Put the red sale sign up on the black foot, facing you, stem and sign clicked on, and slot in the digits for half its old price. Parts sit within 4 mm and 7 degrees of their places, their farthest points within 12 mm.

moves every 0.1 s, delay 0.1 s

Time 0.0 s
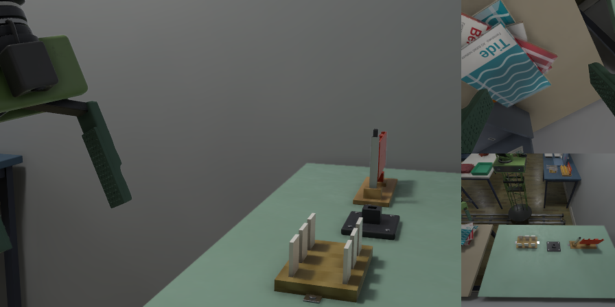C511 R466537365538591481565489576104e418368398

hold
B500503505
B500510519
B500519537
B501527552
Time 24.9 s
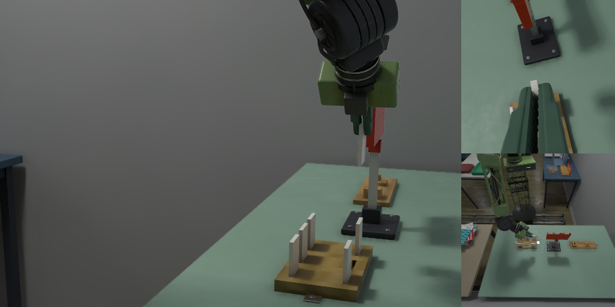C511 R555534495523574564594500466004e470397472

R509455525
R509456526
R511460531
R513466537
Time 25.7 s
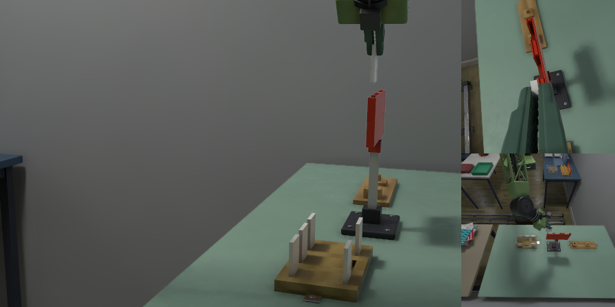C511 R568508530523574564594500466004e467384495

R517500549
R517501549
R515503544
R513506536
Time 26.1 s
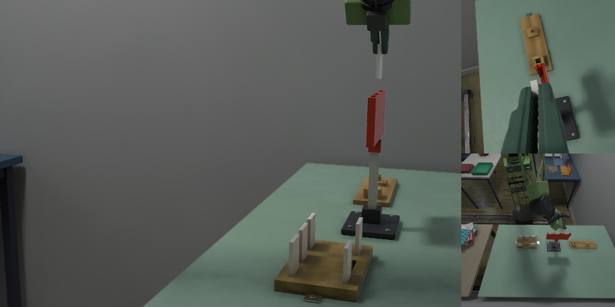C511 R574509548523574564594500466004e471389508

R508508522
R504510510
R501507503
hold
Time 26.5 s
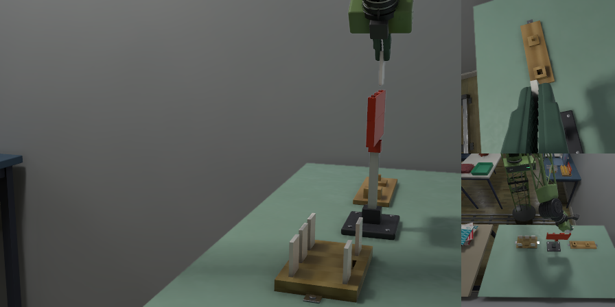C511 R577512554523574564594500466004e473393512

hold
hold
R500504500
R500509501
R501513501
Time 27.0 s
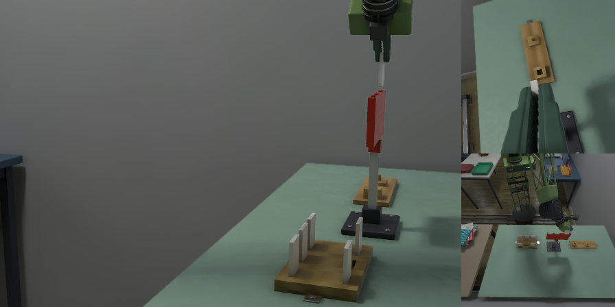C511 R577513554523574564594500466004e473394512

R500515500
R500519500
R500521500
R500518500
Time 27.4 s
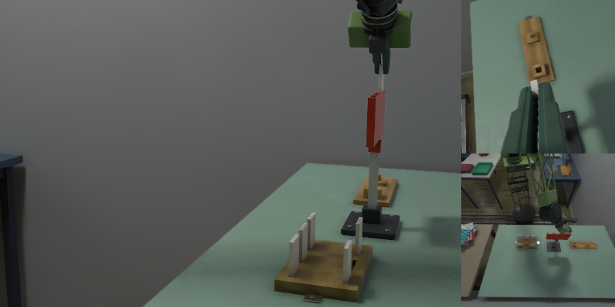C511 R577522555523574564594500466004e476399513

R500511500
R500506500
R500503500
hold
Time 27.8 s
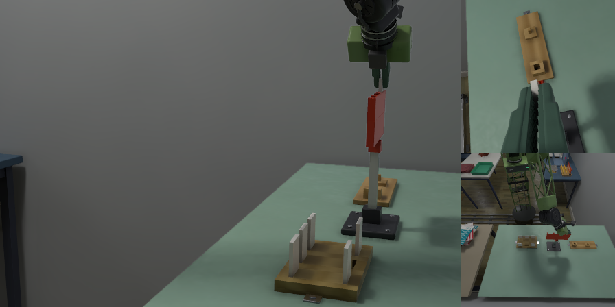C511 R577525555523574564594500466004e477401513

hold
R500499500500500500524
R500498500
hold
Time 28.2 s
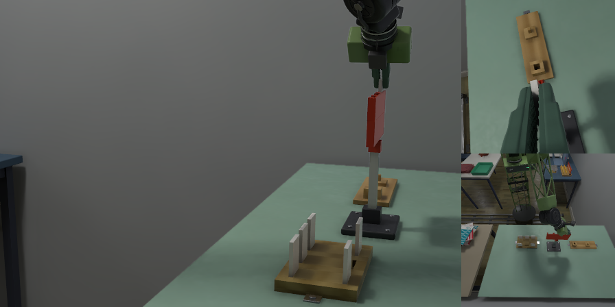C511 R577525554523574564594500466015e476401513

hold
hold
R498497495
R496493489
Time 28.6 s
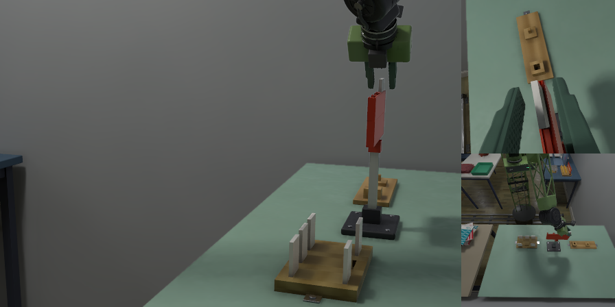C511 R577525554523574564594500466030e476400512

R492490479
R488490470
R484494461
R480499455499500501500
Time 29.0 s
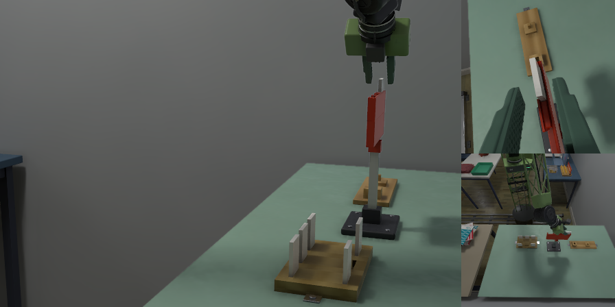C511 R572521544523573564594500466030e473394504

R479502452
R478501453
R478502453
R477506454499499500500
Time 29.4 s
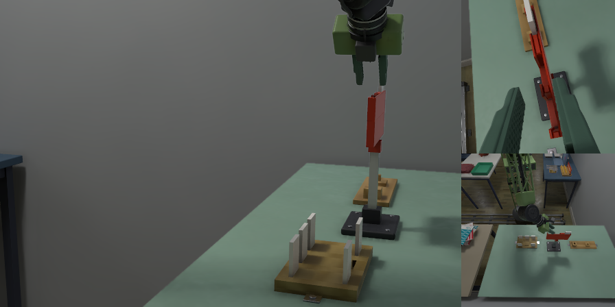C511 R562521520523574563594500466030e470389490

R476516460
R475527468499500501500
R476538477
R476543486
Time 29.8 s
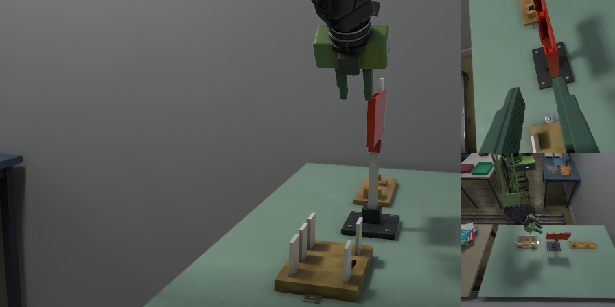C511 R552530507522575562594500466030e469392480

R477546490499500500500
R479546492
R479547492499500501500
R481547492
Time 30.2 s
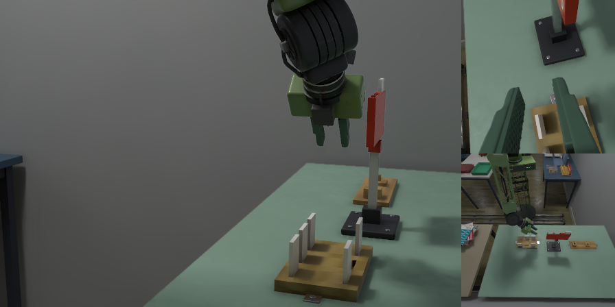C511 R542550503523575562594500466030e474403475

R486543495
R490537497
R495527498
R498517499
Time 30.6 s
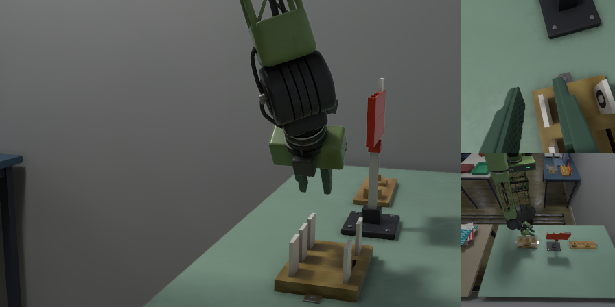C511 R536568500522576562594500466030e478415472

R499507500
hold
R500500500
hold
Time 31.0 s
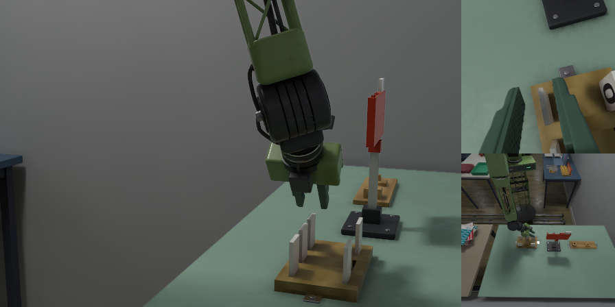C511 R536571500522576561594500466030e478416472

R500501500
R500504500
R500509500
R501514500
R501516500
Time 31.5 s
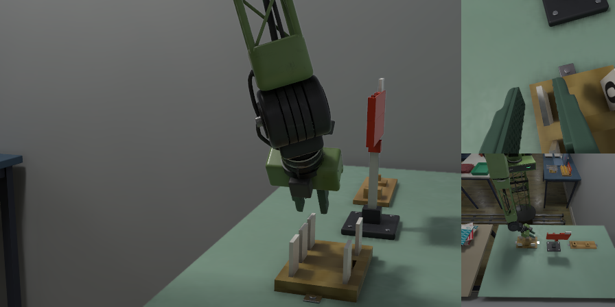C511 R536575500522576561594500466030e479420472

R500514500
R499511500500500500470
R500506500
R500503500
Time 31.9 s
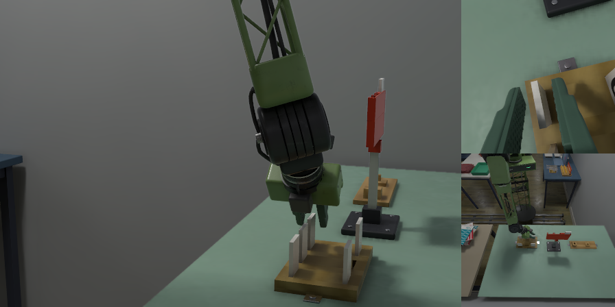C511 R536580500522576561594500466018e480424471

hold
R500501500
hold
hold
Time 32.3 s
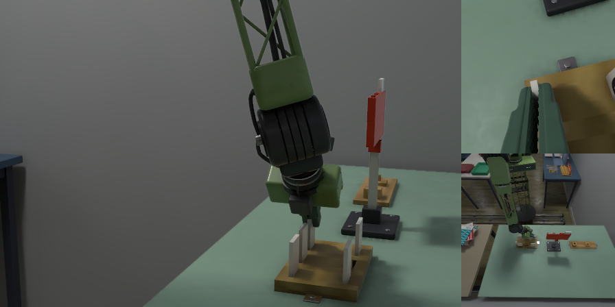C511 R536580500522576561594500466004e480424471

R500495500
R500487500
R501474501
R502464501
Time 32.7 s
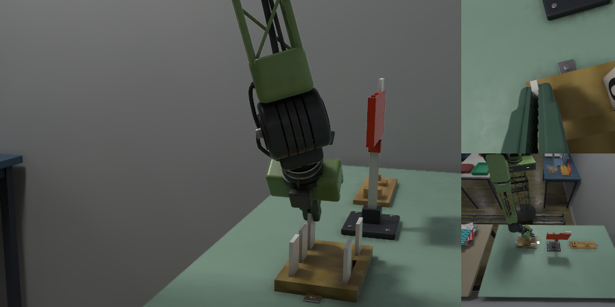C511 R536574500522576561594500466004e479419472

R505457502
R509452504
R513450506
R516450507
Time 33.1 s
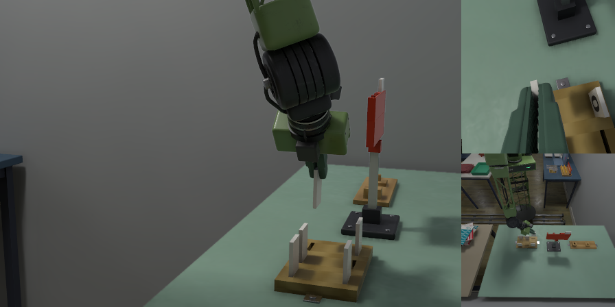C511 R540553502522576561594500466004e474403475

R518451508
R519451509
R519451509
R520451509
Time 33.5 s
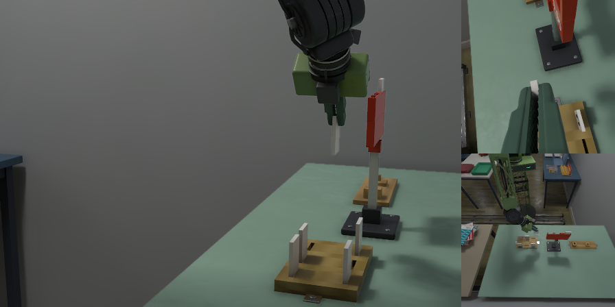C511 R548532506522576561594500466004e468390480

R520453510
R521455514
R522463524
R525472534
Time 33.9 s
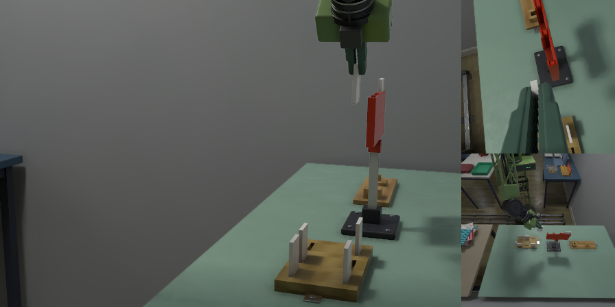C511 R557512512522576561594500466004e464381486

R525485542
R523495545
R520502543
R517505536
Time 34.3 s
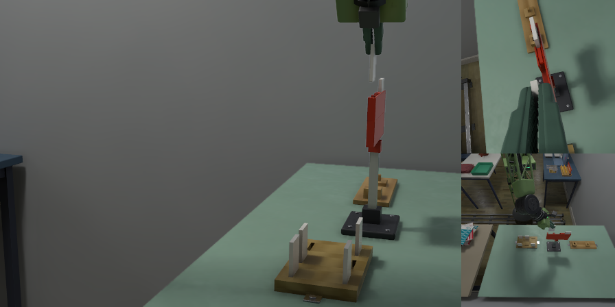C511 R569509533521576561594501466004e468384499

R511508522
R505510510
R501507503
R500502501
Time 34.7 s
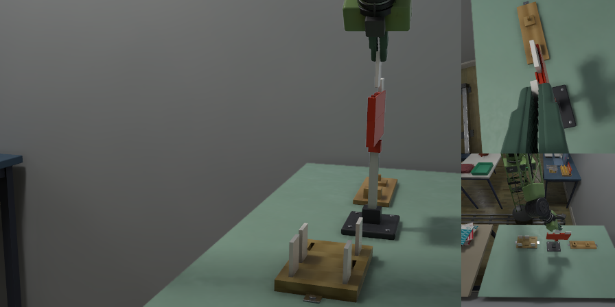C511 R571512537522576561594500466004e470388503

hold
hold
R500505500
R500509501
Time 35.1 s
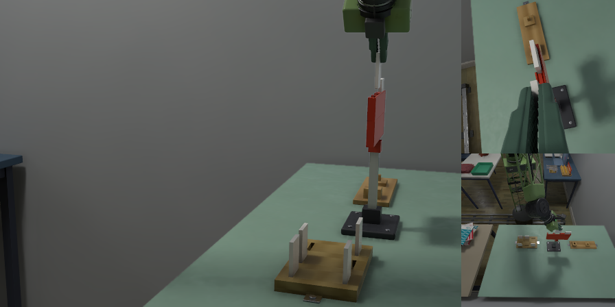C511 R571513538522576561594500466004e470388503

R500513501
R500515500
R500519500
R500522500
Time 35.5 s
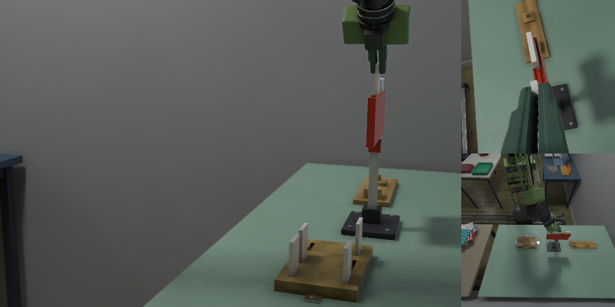C511 R571521538522576562594500466004e473393503

R500518500
R500511500
R500505500
R500502500
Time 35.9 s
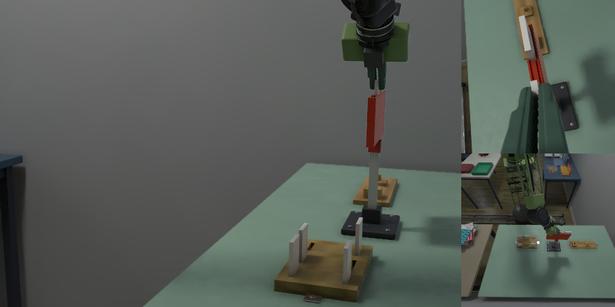C511 R571525538522576561594500466004e474396503

hold
hold
R500500500500500500524
R500499500
R500498500
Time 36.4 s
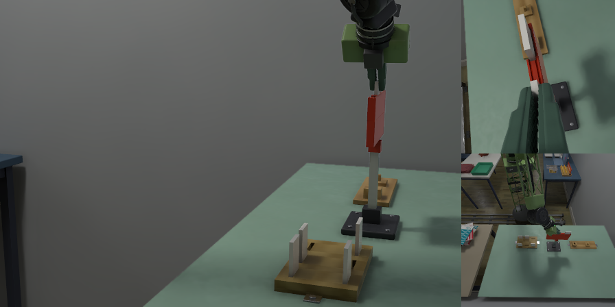C511 R571525538522576561594500466008e474396503

hold
hold
hold
hold
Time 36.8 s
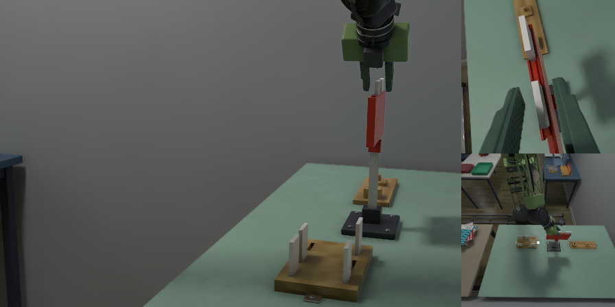C511 R571525538522576561594500466030e474396503

hold
hold
hold
hold
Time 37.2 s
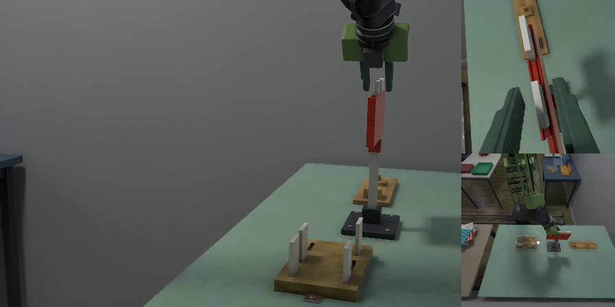C511 R571525538522576561594500466030e474396503

R498497495
R496493489
R492491479
R487491470
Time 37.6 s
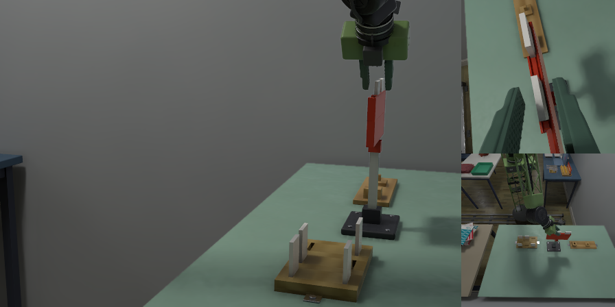C511 R569523535522576561594500466030e473393500

R482495461
R477499457
R475506455
R475511456
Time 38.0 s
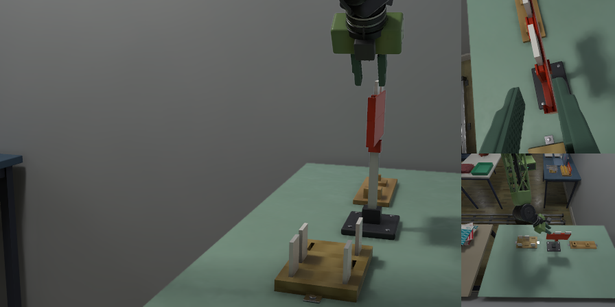C511 R559522515522576561594500466030e469388487

R475517459
R474524463
R474530466
R475532468
